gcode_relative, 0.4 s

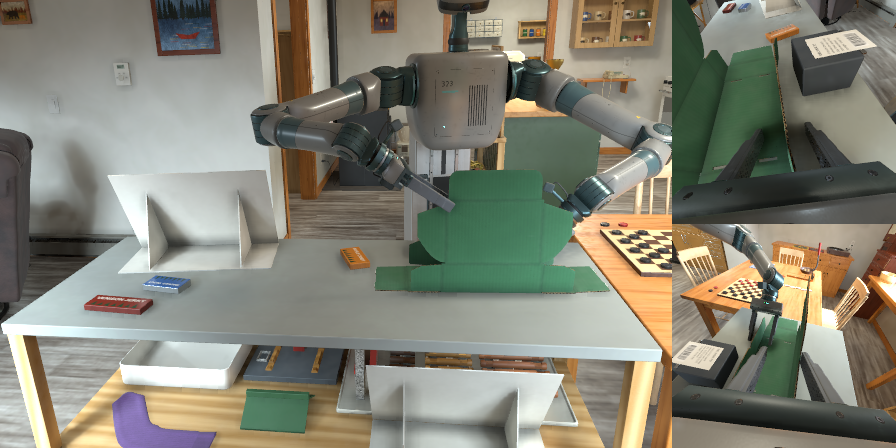R 610 -211 1037, 10 82 -57, 99 -11 0, 62. L 540 -4 839, -15 -70 -70, -97 24 -2, 76. Base. Camera 1792 -594 1401, -94 10 -32, 12 99 -4

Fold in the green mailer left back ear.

T1 G91 G1 X16.2 Y-1.7 Z-94.2 A-0.2 B-0.1 C-1.4 S39.5
T2 G91 G1 X0.4 Y-0.1 Z-0.3 A0.0 B0.0 C0.0 S76.2
